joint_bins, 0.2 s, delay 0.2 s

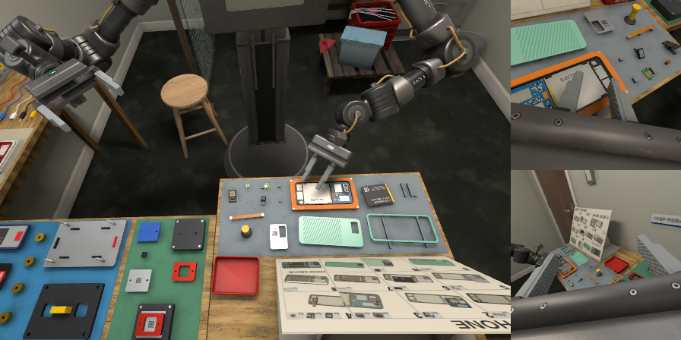R joints 7 52 29 119 -59 18 -112, 498 -366 345, 65 76 -7, 76 -65 2, 110. L joints 42 41 -74 112 -13 -38 -115, 542 96 47, 62 -54 -57, -65 -76 0, 36. Torso joints 753. Camera 874 -42 675, -52 -3 -85, 5 100 -6

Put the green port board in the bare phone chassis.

128 128 128 128 128 128 128 255 136 122 125 117 115 152 120 83 128
